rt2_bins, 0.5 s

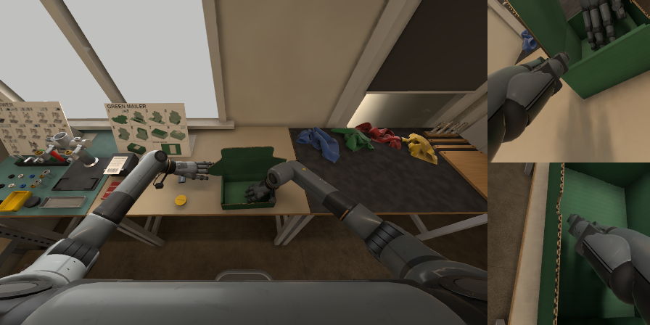R 455 -103 832, -16 -34 -93, 43 82 -37, 29, tips 58 103 74, 33 144 96, 6 152 102, -22 144 97. L 540 225 879, 6 -16 -99, -34 93 -17, 28, tips 58 -103 74, 33 -142 97, 6 -153 101, -22 -144 97. Base. Head 0 52. Camera 124 1 1548, 62 0 -79, 0 -100 0

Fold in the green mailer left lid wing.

0 128 128 128 128 128 128 183 128 128 128 128 128 128 128 127 129 128 128 128 91 99 134 129 129 140 178 128 128 128 128 127 127 128 128 128 128 128 128 128 128 128 128 128
